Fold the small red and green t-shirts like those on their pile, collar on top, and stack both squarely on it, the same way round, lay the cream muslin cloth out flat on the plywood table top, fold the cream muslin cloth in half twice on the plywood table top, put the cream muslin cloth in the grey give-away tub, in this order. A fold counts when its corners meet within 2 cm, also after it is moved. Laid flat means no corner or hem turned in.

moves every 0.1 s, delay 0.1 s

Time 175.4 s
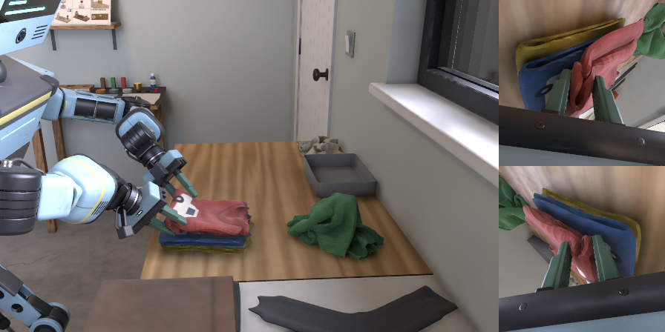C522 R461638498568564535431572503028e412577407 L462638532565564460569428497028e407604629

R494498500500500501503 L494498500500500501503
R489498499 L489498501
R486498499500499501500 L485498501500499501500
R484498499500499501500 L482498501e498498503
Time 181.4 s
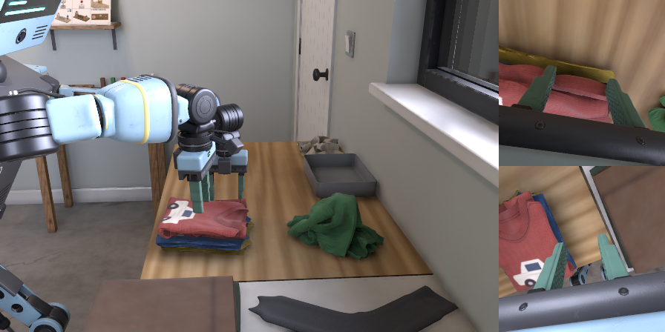C522 R477613474504600503485504401040e416556423 L486639539501600498600499493063e426587590

R503500500499493501500 L494483505499509498500
R502500501499493501500 L493482505498509498500
R502500500499493501500 L492482506498509499500
R502500500499494501500 L492483506499508499500
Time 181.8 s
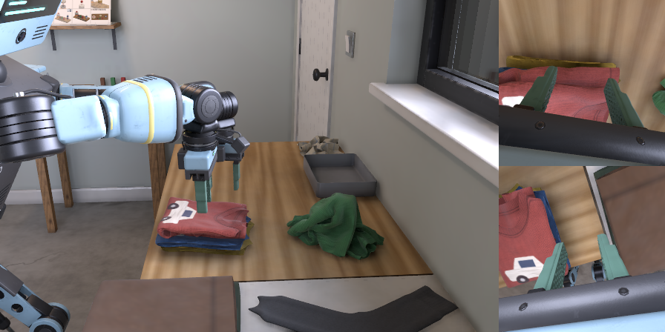C522 R478613474502600502495502400040e417557425 L483632541504600496598495479061e425584597

R502500500499494501500 L492482506499507499500
R501500500499494501500 L491482506499507499500
R500500500499495501500 L492483506499507499500
L495490504499504499500
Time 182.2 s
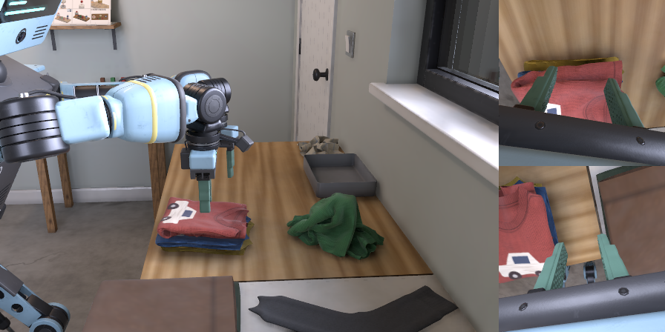C522 R479613474500600500505500400040e418557427 L479624544505600494595493468061e424581602

hold
L500500500
hold
hold
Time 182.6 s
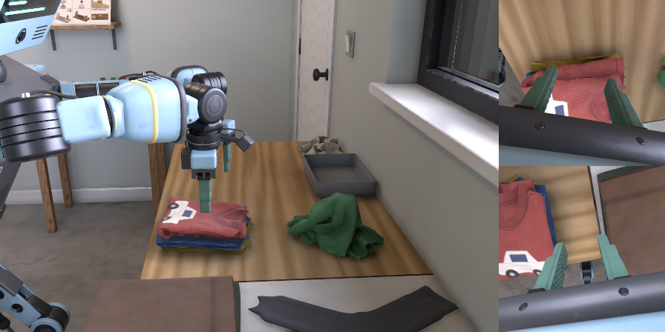C522 R479613474500600500506500400040e418557427 L479622545505600493594493466061e424581603

B507500501
B519500503
B532501504
B544501506
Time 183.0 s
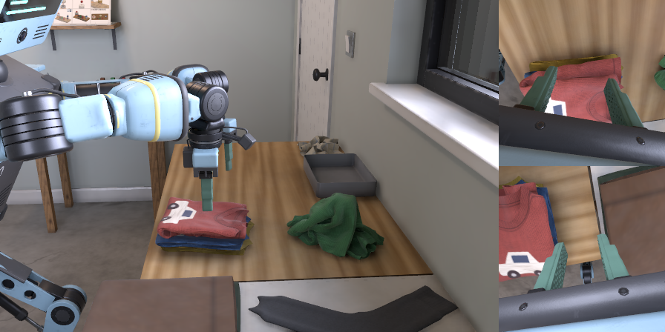C522 R483613475500600500506500400040e426557428 L483621545506600493594492467061e430581604

B553501507
B560501508
B563501509
B563501509
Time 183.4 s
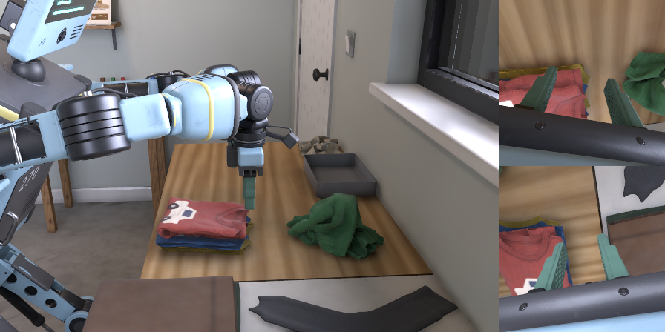C522 R508613478500600500508500400040e453557430 L506622549506600493595492469061e453581607

B559501508
B553501507
B545501506
B534501505
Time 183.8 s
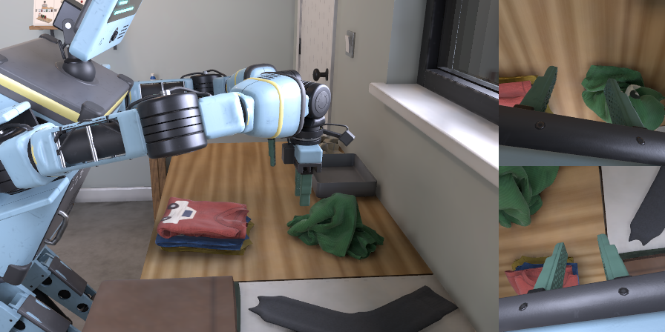C522 R535614483500600500511500401040e478557433 L531622554505600493596493471061e475581610

B522500503
hold
hold
hold
